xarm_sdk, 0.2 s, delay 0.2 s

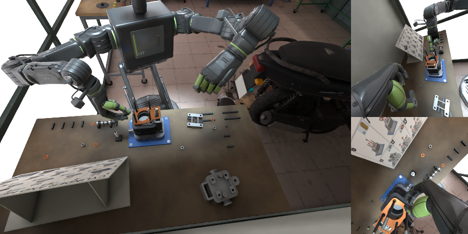R 418 -227 957, 31 78 -54, -11 -54 -84, 5, tips 15 37 124, 24 58 125, 6 55 125, -10 44 55, -22 42 50. L 538 38 1105, -12 -5 -99, -25 97 -2, 18, tips 17 -24 106, 17 -71 108, 6 -43 74, -10 -40 66, -22 -39 59. Base. Camera 829 -229 1498, -48 27 -83, 44 90 3
right.set_servo_cartesian([418.4, -226.6, 957.2, -123.1, -4.7, -18.8])
right.set_gripper_position(46)
right.move_thumb(14.7, 36.7, 124.1)
right.move_index(24.5, 58.3, 124.9)
right.move_middle(5.8, 55.5, 125.5)
right.move_ring(-9.8, 43.7, 55.4)
right.move_little(-22.0, 41.7, 50.5)
left.set_servo_cartesian([538.3, 37.6, 1105.1, -179.0, -7.2, -165.4])
left.set_gripper_position(163)
left.move_thumb(16.9, -23.6, 106.2)
left.move_index(16.8, -70.5, 107.6)
left.move_middle(6.5, -43.5, 74.2)
left.move_ring(-9.8, -40.5, 66.2)
left.move_little(-21.6, -39.3, 59.2)
base.move(0.0, 0.0, 0.0)

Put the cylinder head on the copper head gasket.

right.set_servo_cartesian([409.0, -252.8, 1023.6, -123.1, -4.7, -18.7])
right.set_gripper_position(49)
right.move_thumb(15.3, 37.3, 124.1)
right.move_index(24.3, 57.3, 125.5)
right.move_middle(5.8, 57.4, 125.5)
right.move_ring(-9.8, 40.7, 62.5)
right.move_little(-21.1, 39.7, 56.4)
left.set_servo_cartesian([538.2, 37.7, 1105.1, -178.9, -7.2, -165.4])
left.move_index(16.6, -70.6, 107.5)
left.move_middle(6.5, -43.5, 74.3)
left.move_ring(-9.8, -40.5, 66.4)
left.move_little(-21.4, -39.3, 58.6)
base.move(0.0, -0.1, 0.0)
